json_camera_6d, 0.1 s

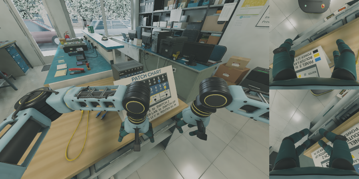R 227 171 407, 3 74 68, -96 -17 22, 23, tips 19 -20 131, 19 20 131, -19 20 131, -19 -19 131. L 7 189 382, 0 76 65, -100 -1 1, 112, tips 19 65 131, 19 -64 132, -19 -65 131, -19 65 131. Base. Camera 1352, 0 -80 -60
{"right": {"position": [0.227, 0.171, 0.407], "rotation": [-0.276, 0.656, -0.703, -0.961, -0.165, 0.223], "gripper": 0.023, "thumb": [0.019, -0.020, 0.131], "index": [0.019, 0.020, 0.131], "middle": [-0.019, 0.020, 0.131], "ring": [-0.019, -0.019, 0.131]}, "left": {"position": [0.007, 0.189, 0.382], "rotation": [-0.019, 0.646, -0.763, -1.000, -0.013, 0.014], "gripper": 0.112, "thumb": [0.019, 0.065, 0.131], "index": [0.019, -0.064, 0.132], "middle": [-0.019, -0.065, 0.131], "ring": [-0.019, 0.065, 0.131]}, "base": [0.000, 0.000, 0.000]}

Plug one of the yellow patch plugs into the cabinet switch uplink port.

{"right": {"position": [0.226, 0.170, 0.407], "rotation": [-0.276, 0.656, -0.703, -0.961, -0.166, 0.223], "gripper": 0.023, "thumb": [0.019, -0.020, 0.131], "index": [0.019, 0.020, 0.131], "middle": [-0.019, 0.020, 0.131], "ring": [-0.019, -0.019, 0.131]}, "left": {"position": [0.006, 0.190, 0.382], "rotation": [-0.019, 0.646, -0.763, -1.000, -0.012, 0.014], "gripper": 0.110, "thumb": [0.019, 0.061, 0.132], "index": [0.019, -0.060, 0.132], "middle": [-0.019, -0.061, 0.131], "ring": [-0.019, 0.061, 0.131]}, "base": [0.000, 0.000, 0.000]}
